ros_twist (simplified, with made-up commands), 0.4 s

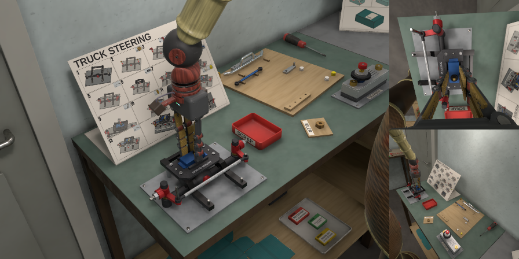R 467 390 967, 0 0 -100, 100 9 0, 29. Base. Camera -200 773 1621, 68 -40 -61, -55 -83 -7

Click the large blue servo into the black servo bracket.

twist: {linear: {x: 0.000, y: 0.000, z: -0.003}, angular: {x: 0.00, y: 0.00, z: 0.00}}
gripper: {position: 0.044}
cmd_vel: {linear: {x: 0.000, y: 0.000}, angular: {z: 0.000}}
